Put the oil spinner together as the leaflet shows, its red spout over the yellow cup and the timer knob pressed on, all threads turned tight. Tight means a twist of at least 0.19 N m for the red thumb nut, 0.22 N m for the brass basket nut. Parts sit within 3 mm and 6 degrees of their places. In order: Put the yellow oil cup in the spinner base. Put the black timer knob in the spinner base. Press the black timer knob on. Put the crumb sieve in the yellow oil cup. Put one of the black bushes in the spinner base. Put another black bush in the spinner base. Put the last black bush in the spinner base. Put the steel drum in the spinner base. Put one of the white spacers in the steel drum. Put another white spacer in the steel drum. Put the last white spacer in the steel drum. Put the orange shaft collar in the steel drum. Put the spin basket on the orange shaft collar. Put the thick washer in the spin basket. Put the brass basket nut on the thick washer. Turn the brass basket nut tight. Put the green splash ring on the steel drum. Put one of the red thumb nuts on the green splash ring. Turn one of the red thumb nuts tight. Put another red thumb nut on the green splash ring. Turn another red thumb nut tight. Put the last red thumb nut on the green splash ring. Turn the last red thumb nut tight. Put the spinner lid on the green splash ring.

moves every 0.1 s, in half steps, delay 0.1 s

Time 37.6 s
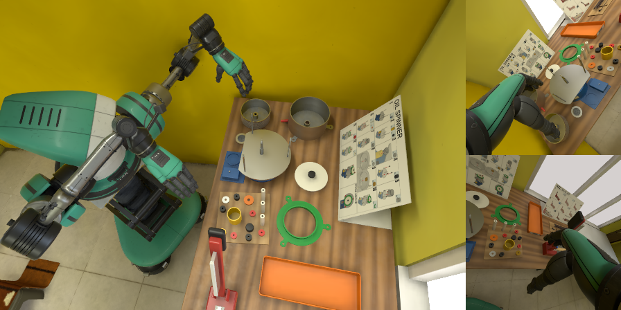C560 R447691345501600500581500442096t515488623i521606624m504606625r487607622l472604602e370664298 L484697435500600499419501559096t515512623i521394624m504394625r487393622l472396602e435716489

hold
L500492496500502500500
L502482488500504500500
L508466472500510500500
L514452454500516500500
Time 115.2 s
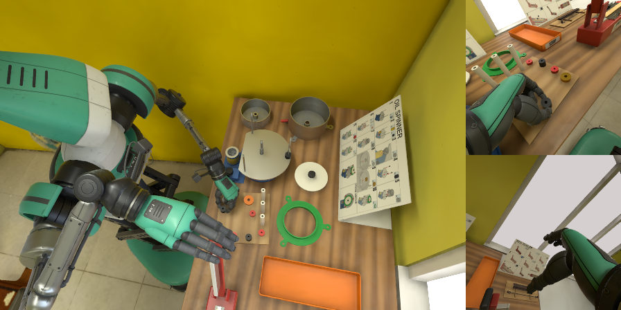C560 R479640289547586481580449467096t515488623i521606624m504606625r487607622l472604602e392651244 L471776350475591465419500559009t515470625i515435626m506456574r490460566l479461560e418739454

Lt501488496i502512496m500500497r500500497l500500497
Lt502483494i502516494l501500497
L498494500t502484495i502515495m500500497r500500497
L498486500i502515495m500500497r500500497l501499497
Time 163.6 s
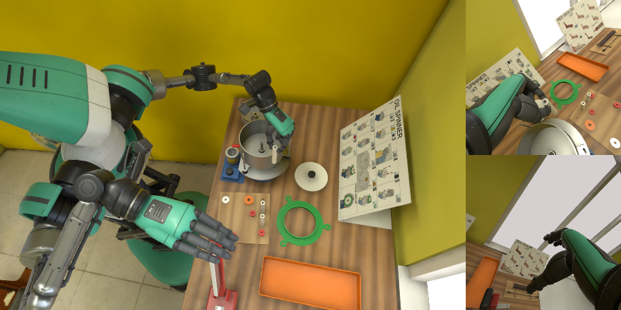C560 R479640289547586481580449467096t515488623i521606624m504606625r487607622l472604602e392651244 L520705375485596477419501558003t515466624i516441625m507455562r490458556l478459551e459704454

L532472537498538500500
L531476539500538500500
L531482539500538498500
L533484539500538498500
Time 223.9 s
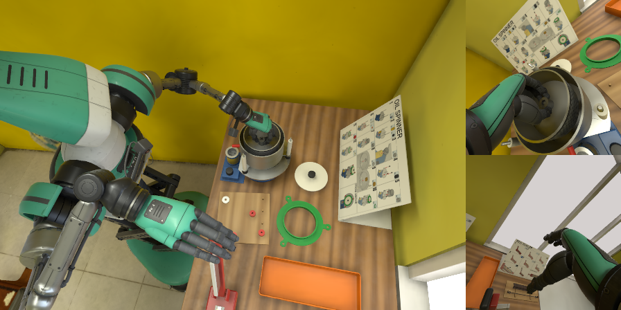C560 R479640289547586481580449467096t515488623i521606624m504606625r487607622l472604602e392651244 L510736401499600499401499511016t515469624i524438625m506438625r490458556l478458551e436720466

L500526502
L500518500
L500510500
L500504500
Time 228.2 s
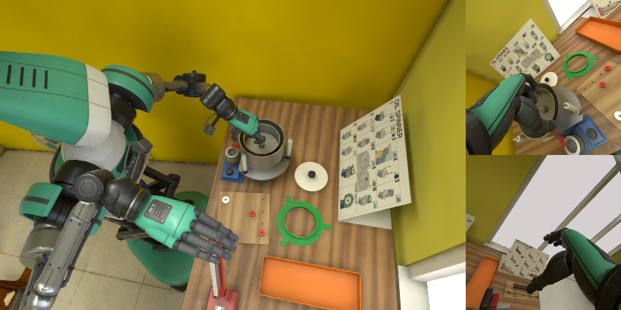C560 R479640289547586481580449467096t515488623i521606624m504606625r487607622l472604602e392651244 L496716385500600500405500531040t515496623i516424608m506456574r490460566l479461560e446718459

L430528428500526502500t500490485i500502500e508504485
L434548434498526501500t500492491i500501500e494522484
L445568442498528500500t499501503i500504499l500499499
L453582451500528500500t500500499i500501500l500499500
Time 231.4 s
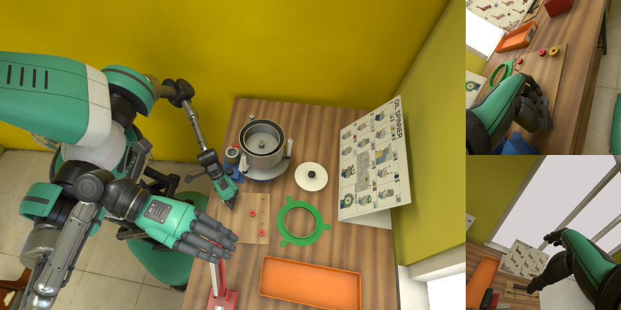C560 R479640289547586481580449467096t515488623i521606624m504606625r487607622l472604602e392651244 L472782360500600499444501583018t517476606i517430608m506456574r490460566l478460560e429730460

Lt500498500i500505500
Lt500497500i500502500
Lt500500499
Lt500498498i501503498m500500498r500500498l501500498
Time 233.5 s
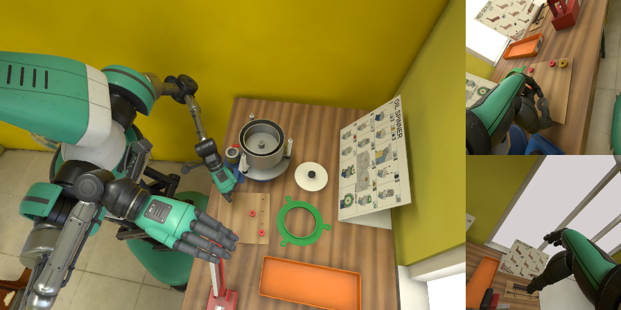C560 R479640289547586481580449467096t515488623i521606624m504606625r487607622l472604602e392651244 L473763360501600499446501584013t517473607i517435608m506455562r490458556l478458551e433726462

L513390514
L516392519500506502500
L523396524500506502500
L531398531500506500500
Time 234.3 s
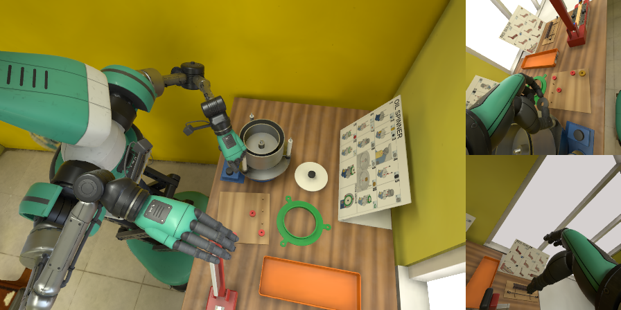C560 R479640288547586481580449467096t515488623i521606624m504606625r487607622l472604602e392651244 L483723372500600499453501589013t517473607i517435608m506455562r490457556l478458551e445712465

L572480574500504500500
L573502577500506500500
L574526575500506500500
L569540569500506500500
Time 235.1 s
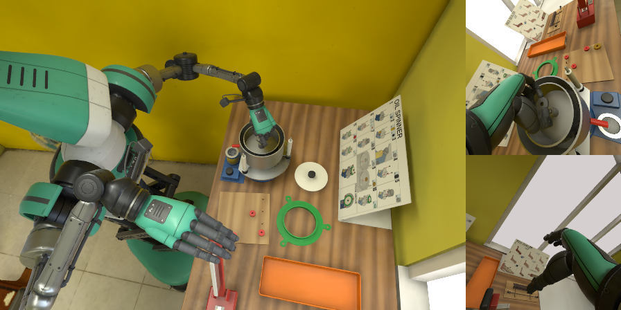C560 R479640289547586481580449467096t515488623i521606624m504606625r487607622l472604602e392651244 L509731399500600499460501592013t517473607i517435608m506455562r490457556l478458551e439707473

L505518505
L501506502500500498500
hold
L498498500
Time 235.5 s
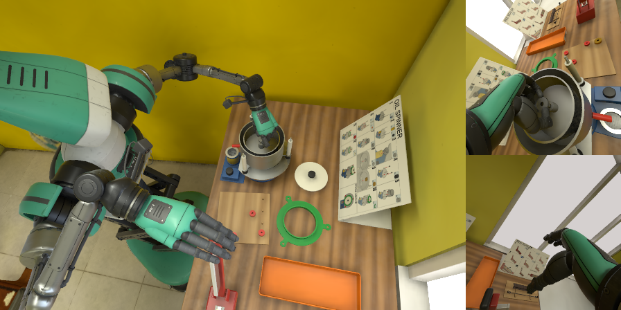C560 R479640289547586481580449467096t515488623i521606624m504606625r487607622l472604602e392651244 L510735400500600499460501592013t517473607i517435608m506455562r490457556l478458551e439708473

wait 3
L500500500
L500504498
L499506498
L498508500
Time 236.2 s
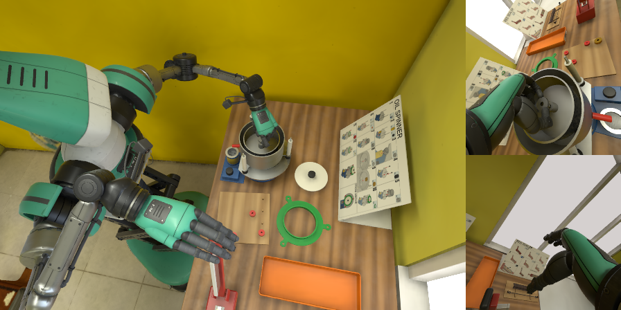C560 R479640289547586481580449467096t515488623i521606624m504606625r487607622l472604602e392651244 L510735400500600499460501592013t517473607i517435608m506455562r490457556l478458551e438708473

L500508500
L500508500
L500508500
hold
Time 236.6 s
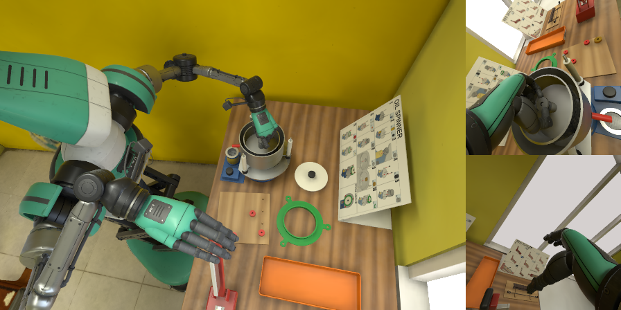C560 R479640289547586481580449467096t515488623i521606624m504606625r487607622l472604602e392651244 L510736400500600499460501592013t517473607i517435608m506455562r490457556l478458551e438708473

hold
hold
L498502500
L498506500
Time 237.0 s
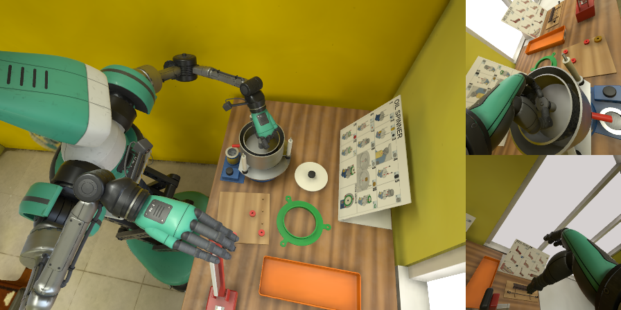C560 R479640289547586481580449467096t515488623i521606624m504606625r487607622l472604602e392651244 L510737400500600499460501592013t517473607i517435608m506455562r490457556l478458551e438708473

L500510500
L500514500
L500512500
L500510500
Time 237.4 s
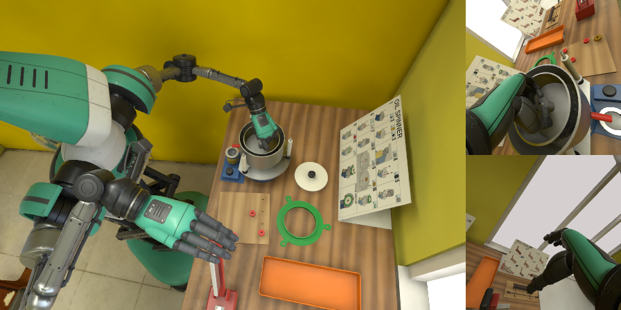C560 R479640289547586481580449467096t515488623i521606624m504606625r487607622l472604602e392651244 L510740400500600499460501592013t517473607i517435608m506455562r490457556l478458551e437709473

hold
hold
hold
L500500500t501496498i501505498
Lt500499499i500502499
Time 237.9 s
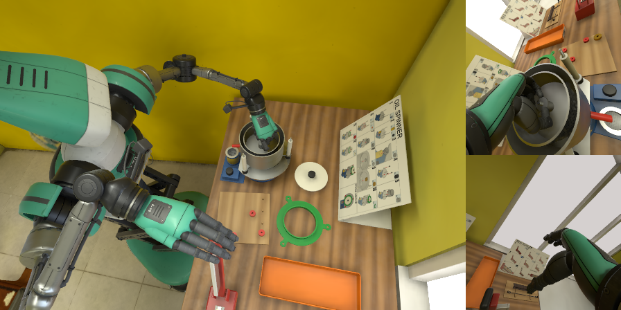C560 R479640289547586481580449467096t515488623i521606624m504606625r487607622l472604602e392651244 L510740400500600499460501592013t517473607i517435608m506455562r490457556l478458551e437709473

Lt500501500i500499500
L500498500t500502500
L500492500t500503500i500498500
L500482500t499503500i499497500
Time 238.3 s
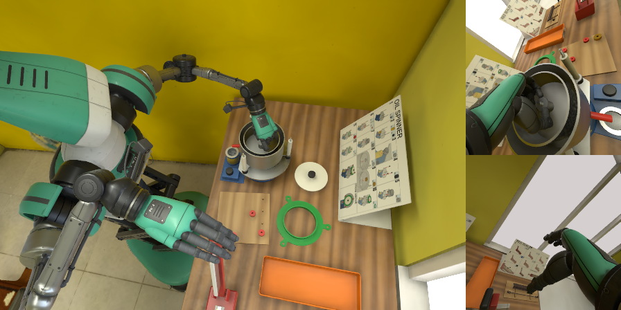C560 R479640289547586481580449467096t515488623i521606624m504606625r487607622l472604602e392651244 L510740400500600499460501592015t517474607i517434608m506455562r490457556l478458551e437709473

L500460500t499506500i499492499m500501504r500500503l501502502
L498440500t499504500m500501506r500501504l500501503
L498436500m500500507r500502507l500502506
L500446500m500500506
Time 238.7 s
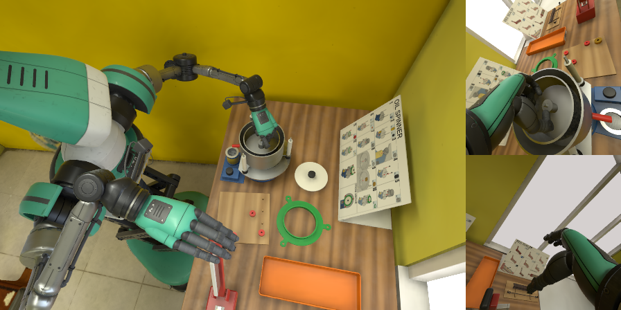C560 R479640289547586481580449467096t515488623i521606624m504606625r487607622l472604602e392651244 L510733400500600499460501592023t516480607i517427608m506456566r490458558l478460553e439707473

L500470500m500500505r500500504l500500503
L500488500m500500504r500500502l501500502
Lr500500502
Lm500500501
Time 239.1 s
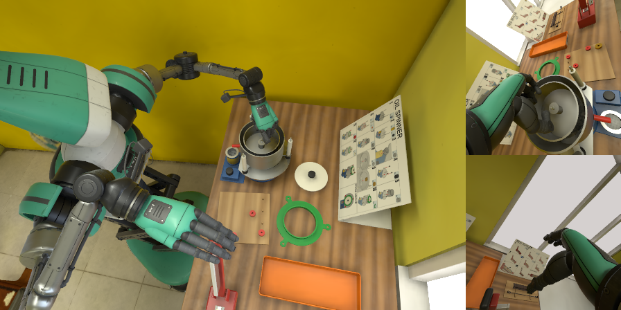C560 R479640289547586481580449467096t515488623i521606624m504606625r487607622l472604602e392651244 L510726400500600499460501592024t516480607i516426607m506456573r490459564l478461558e440706473

Lr500500501l500500501
Li500499503
Lt501505508i499493510
Lt503515515i498481516
Lt501525516i499476513
L500500500t498525508i500482506
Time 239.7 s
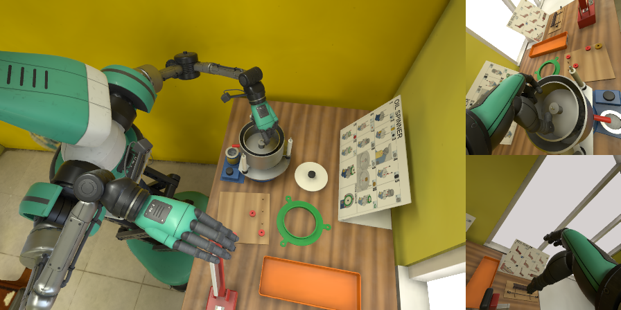C560 R479640289547586481580449467096t515488623i521606624m504606625r487607622l472604602e392651244 L510726400500600499460501592035t518486615i515416619m506456574r490459566l478461560e441706473

Lt497516501i501490500
Lt498507498i501495499
hold
hold
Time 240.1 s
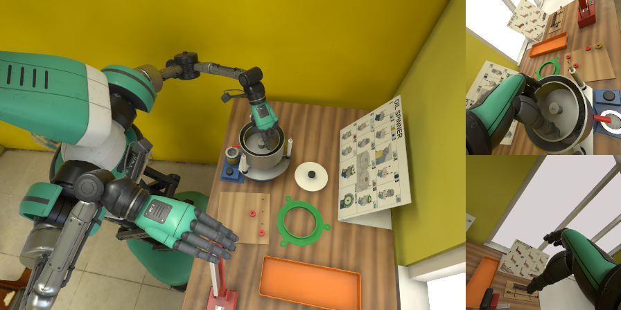C560 R479640289547586481580449467096t515488623i521606624m504606625r487607622l472604602e392651244 L510726400500600499460501592070t516511623i515396624m506456574r490459566l478461560e441706473

hold
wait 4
L491490494t500489501i500506501
L479482484500496500500t500483501i500511501
L458476464500494500500t499484501i499512500
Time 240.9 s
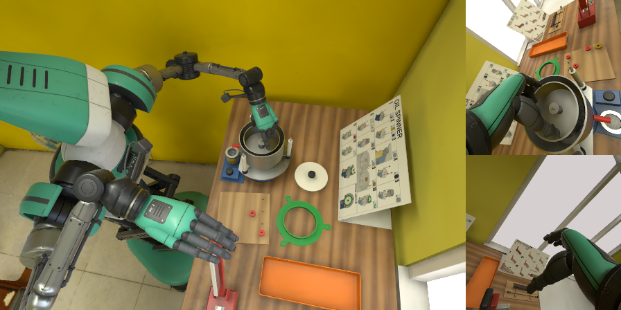C560 R479640289547586481580449467096t515488623i521606624m504606625r487607622l472604602e392651244 L509726399500600499460501592067t515509623i516398625m506456574r490459566l478461560e441706473

L440480443500492500500t499487500
L428490426500490500500t500486500i500508499
L428504418500490500500t500487500i500512500
L430516412498490501500i500513500
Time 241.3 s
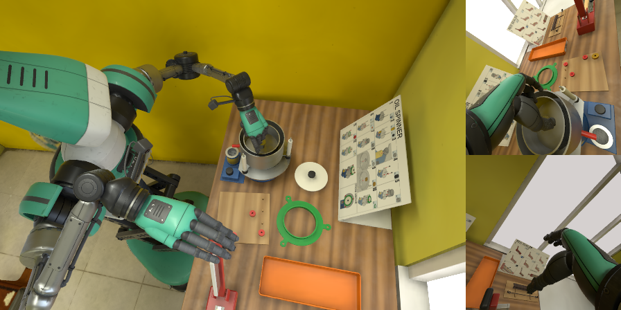C560 R479640289547586481580449467096t515488623i521606624m504606625r487607622l472604602e392651244 L499722389501600500455501589041t515489624i515411625m506456574r490459566l478461560e441706473

L434524411498490501500t500498500i500507500
L438530410500490500500t500499500i500505500
L443536409500490500500t500503500i500501500
L448542406500490500500t500498500i500505500l501500499
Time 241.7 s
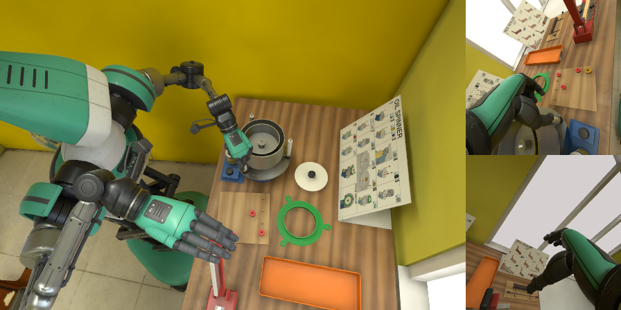C560 R479640289547586481580449467096t515488623i521606624m504606625r487607622l472604602e392651244 L487726373500600499449501586027t515482624i515423625m506456574r490459566l478461560e445713465

L452546407498488500500t500499500i500502500l501500500
L455552408500488500500t500497500i500503500
L459558409500490500500t501492499i501507499m500500498r500500498l500500499
L467564413500490500500t500499500i500499500m500500501r500500501l500500501
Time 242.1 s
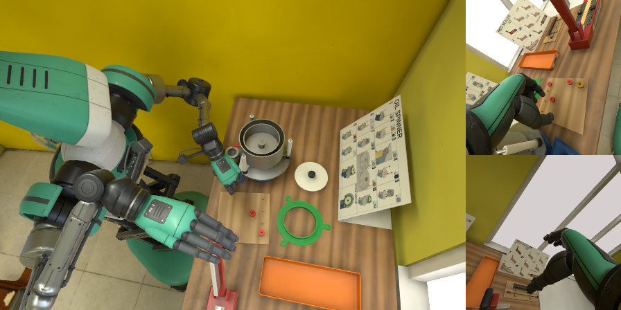C560 R479640289547586481580449467096t515488623i521606624m504606625r487607622l472604602e392651244 L476736352500600500442500581025t515481624i515426625m506456574r490459566l479461559e449722450

L471572418498490500500i500498500m500500501l500500501
L478580426498490500500l500500501e485532445
L482588433499490498500e481530452
L489592448499490498500
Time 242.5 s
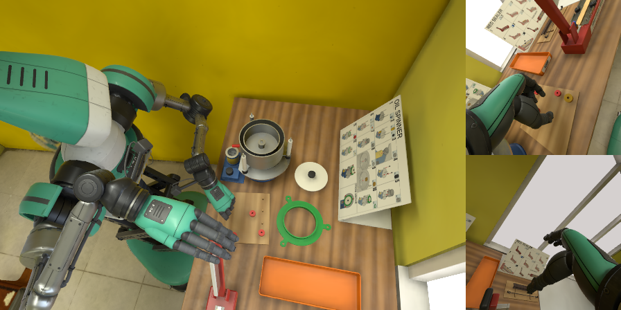C560 R479640288547586481580449467096t515488623i521606624m504606625r487607622l472604602e392651244 L471750335499600500436500577023t515479624i515427625m506456574r490459566l479461560e448730435

L493592463500490500500
L499572479
L500548492498496500500
L502524499
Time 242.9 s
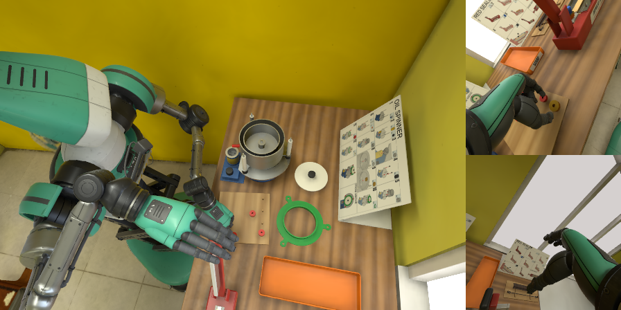C560 R479640288547586481580449467096t515488623i521606624m504606625r487607622l472604602e392651244 L469768326500600500432500573024t515480624i515426625m506456574r490459566l479461560e444735428

hold
hold
hold
L500512502
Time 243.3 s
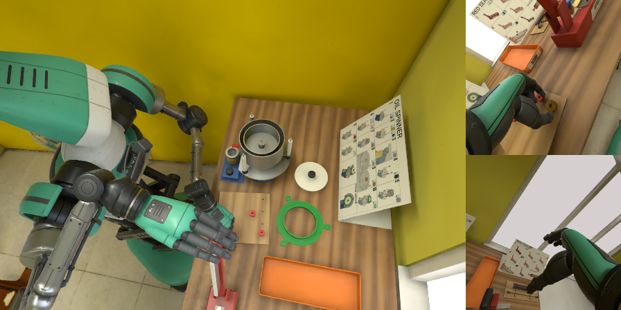C560 R479640289547586481580449467096t515488623i521606624m504606625r487607622l472604602e392651244 L469771326500600499431501572024t515480624i515426625m506456574r490459566l479461560e443736429

L500524502502500500500
L500532502
L500530500
L500520500
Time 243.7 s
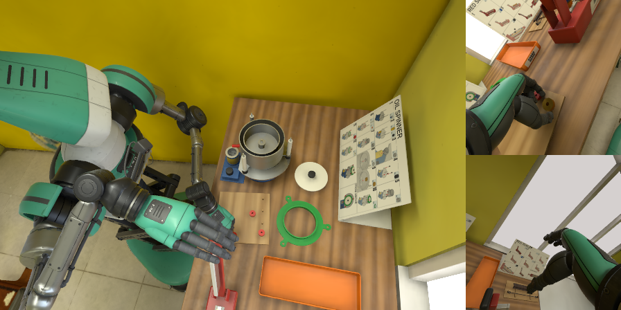C560 R479640289547586481580449467096t515488623i521606624m504606625r487607622l472604602e392651244 L470775326500600500431500572024t515480624i515426625m506456574r490459566l479461560e442737429

hold
hold
Lt500497500i500501500
Lt500494500i500504500
hold
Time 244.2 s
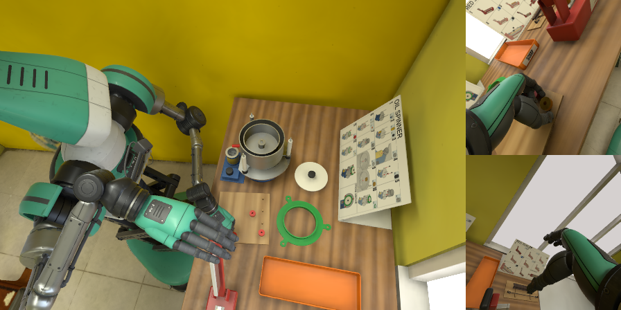C560 R479640289547586481580449467096t515488623i521606624m504606625r487607622l472604602e392651244 L470777326500600500431500572022t515478624i515427625m506456574r490459566l479461560e441737429

Lt500495500i499503500
Lt500496500i499503500
Lt500496500i500504500
Lt500501500i500504500
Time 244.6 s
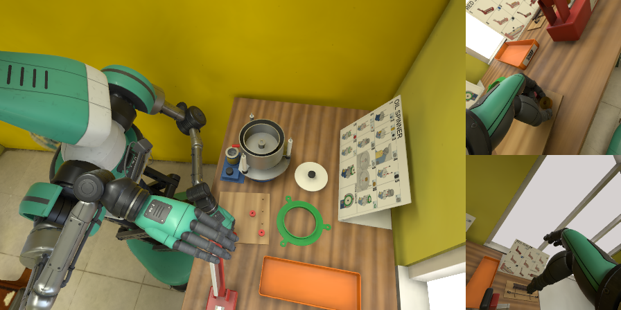C560 R479640289547586481580449467096t515488623i521606624m504606625r487607622l472604602e392651244 L470777326500600500431500572014t515473624i515430625m506456574r490459566l479461560e441737429

Lt500496499i501504499r500500499l500500499
Lt501490497i501509498m500500497r500500497l500500497
Lt502485496i502512497l501500497
L500498502t501486496m500500497r500500497
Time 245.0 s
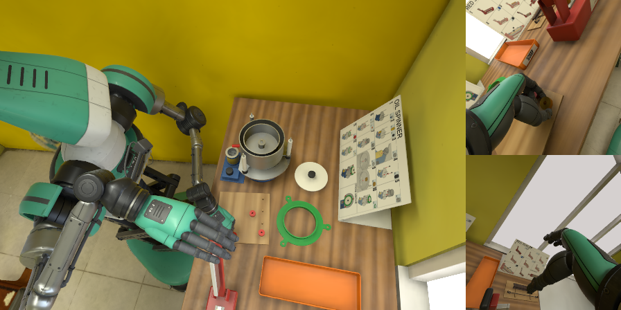C560 R479640289547586481580449467096t515488623i521606624m504606625r487607622l472604602e392651244 L470777326500600500431500572012t515472624i515432625m506456572r490459564l478461558e441737429

L500490502i502513497m500500497r500500497l501499497
L500480500m500500497
L500474500m500500497r500500497l500500498
L500476500m500500497r500500497l500500498
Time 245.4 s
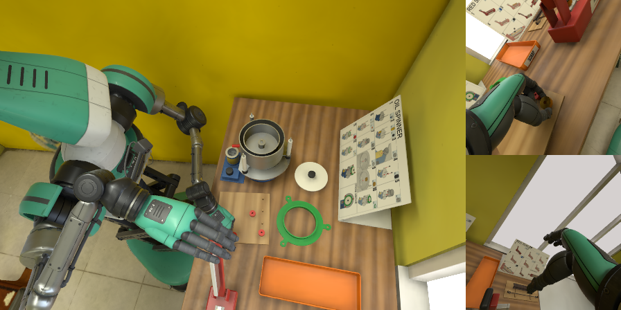C560 R479640289547586481580449467096t515488623i521606624m504606625r487607622l472604602e392651244 L470775326500600500431500572011t516471624i516432625m506456569r490459561l479460555e441737429

L500484500
Lm500500497r500499497l500499498
hold
hold
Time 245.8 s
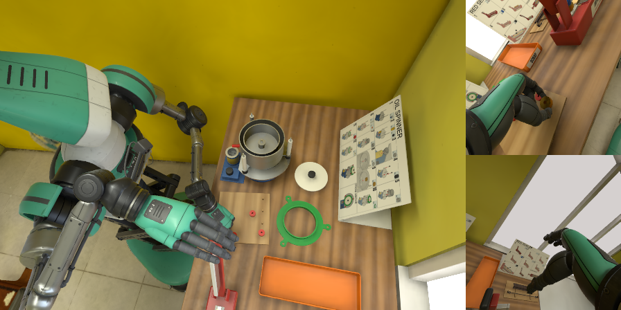C560 R479640289547586481580449467096t515488623i521606624m504606625r487607622l472604602e392651244 L470772326500600500431500572011t516471624i516432625m506456565r490459558l478459552e442736429

L507488504m500499498r500499499l500499499
L518474511
L535452523e525478517
L549436535500498500500r499499499e531470524
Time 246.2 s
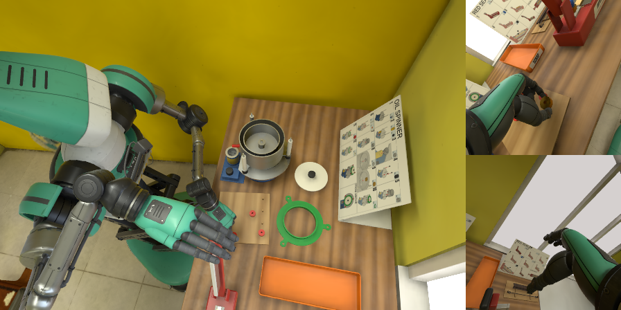C560 R479640288547586481580449467096t515488623i521606624m504606625r487607622l472604602e392651244 L472769327500600500431500572012t516471624i516432625m506455563r490458557l478458551e443736429

L556428545
L559426552500498500500
L557426558
L556428562500498500500
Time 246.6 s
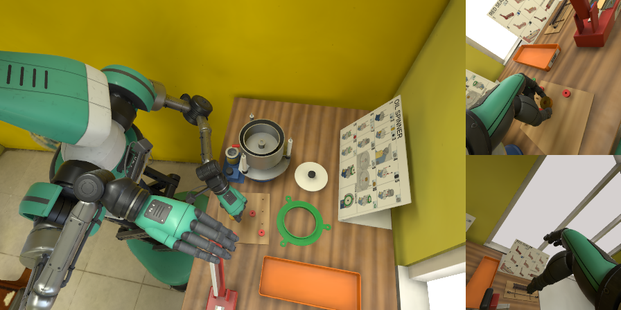C560 R479640289547586481580449467096t515488623i521606624m504606625r487607622l472604602e392651244 L483754337500600499430500571012t516471624i516432625m506455563r490457556l478458551e448729436

L553430565
L553430567502498500500
L550432571502498500500
L547434574
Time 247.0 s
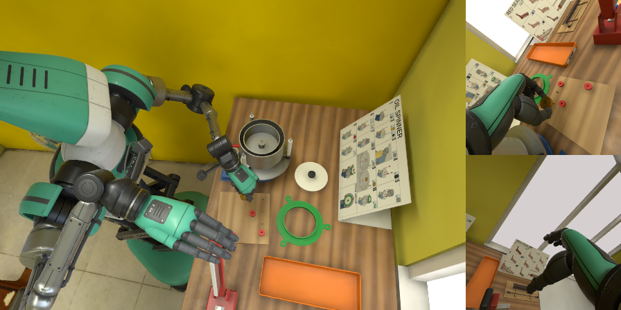C560 R479640289547586481580449467096t515488623i521606624m504606625r487607622l472604602e392651244 L493740351500600500429500571012t516471624i516432625m506455563r490457556l478458551e452722444

L544438577500498500500
L543440581500496500500
L542442585
L539446589
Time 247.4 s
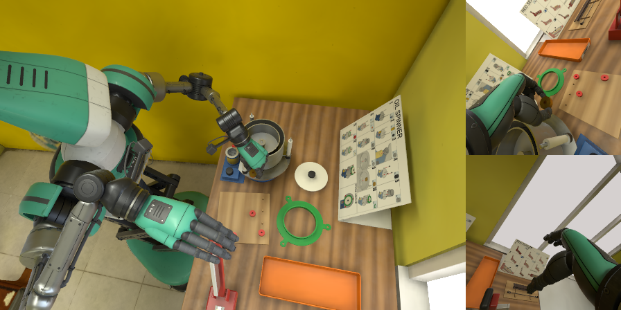C560 R479640289547586481580449467096t515488623i521606624m504606625r487607622l472604602e392651244 L502728367500600499428501569012t516471624i516432625m506455563r490457556l478458551e452715454

L534454591500498500500
L530464594
L525482597
L519504594502498500500
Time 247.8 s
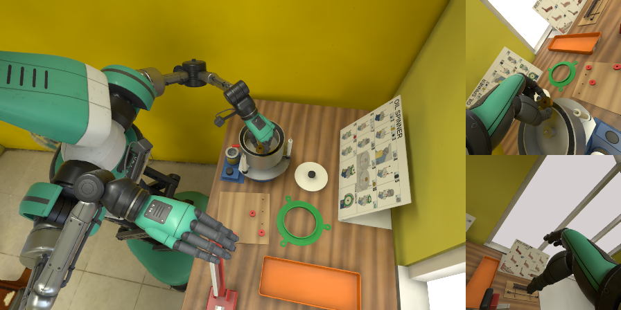C560 R479640289547586481580449467096t515488623i521606624m504606625r487607622l472604602e392651244 L508719386501600499427501569012t516471624i516432625m506455563r490457556l478458551e448708465

L511532577
L506552557500498500500
L502552533500498500500
L500536516
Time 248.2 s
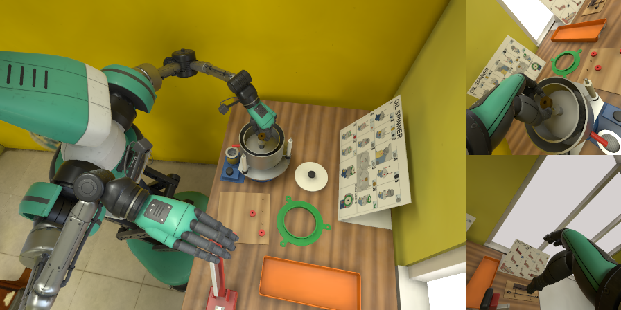C560 R479640289547586481580449467096t515488623i521606624m504606625r487607622l472604602e392651244 L510726400500600499426501568012t516471624i516432625m506455563r490457556l478458551e438704475

L499518504
hold
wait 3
L498502500
L498506500t502488497i501514496
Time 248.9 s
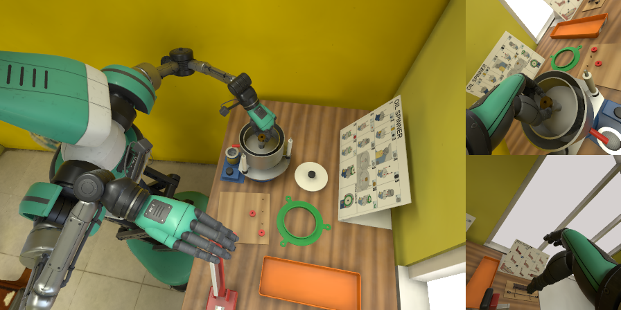C560 R479640289547586481580449467096t515488623i521606624m504606625r487607622l472604602e392651244 L510730401500600499426501567012t516471624i516432625m506455563r490457556l478458551e436704477

L500508500
L500510500
L500512500
L500512500
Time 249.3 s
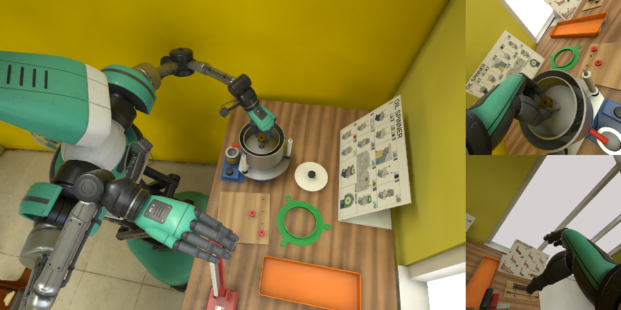C560 R479640289547586481580449467096t515488623i521606624m504606625r487607622l472604602e392651244 L510731401501600499426501567012t517471624i515433625m506455563r490457556l478458551e435704477

L500510500t499488497
L498510500
L498508500
hold
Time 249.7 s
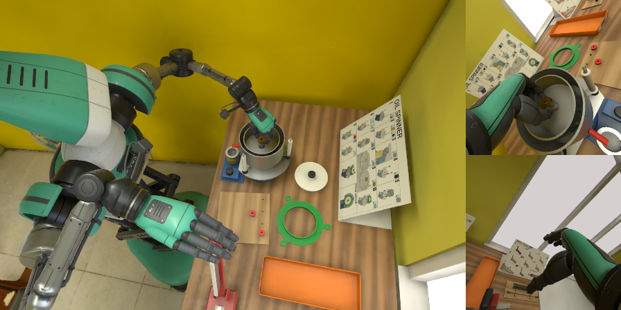C560 R479640289547586481580449467096t515488623i521606624m504606625r487607622l472604602e392651244 L510734401501600499426501567012t517471624i515433625m506455563r490457556l478458551e435705477

hold
L500502500500516500500
L500502500500532500500
L500502500500540502500
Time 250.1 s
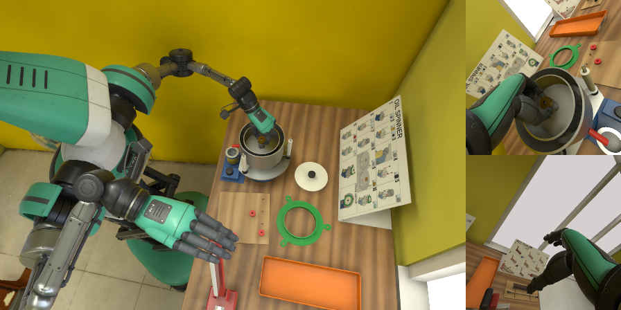C560 R479640289547586481580449467096t515488623i521606624m504606625r487607622l472604602e392651244 L510734401501600499428501569012t516471624i515433625m506455563r490457556l478458551e435705477

L498502500500540502500
L498502500500540500500
L498502500500538500500
L498500500500526500500
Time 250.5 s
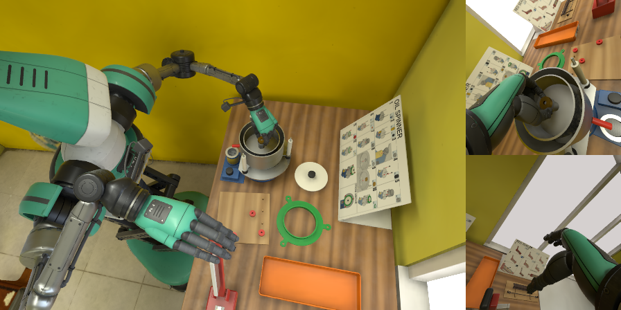C560 R479640289547586481580449467096t515488623i521606624m504606625r487607622l472604602e392651244 L510734401501600499450501586012t516471624i515433625m506455563r490457556l478458551e437706476

hold
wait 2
L500502500t499494499i501507499
Lt501500500i500501500
Lt500501500i500499500
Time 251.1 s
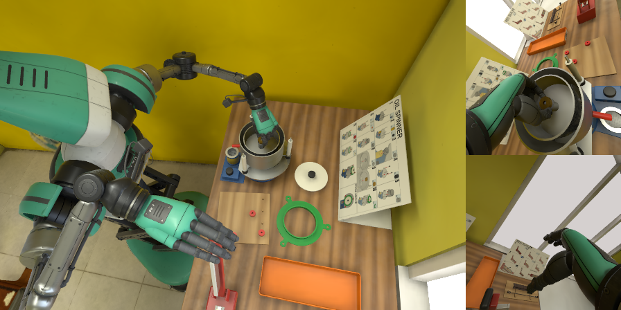C560 R479640289547586481580449467096t515488623i521606624m504606625r487607622l472604602e392651244 L510734401501600499460502591013t516471624i515432625m506455563r490457556l478458551e438707474

Lt500501500i500498500
Lt500502500i500498500
hold
hold
Lt500503500m500501504r500500503l501502502
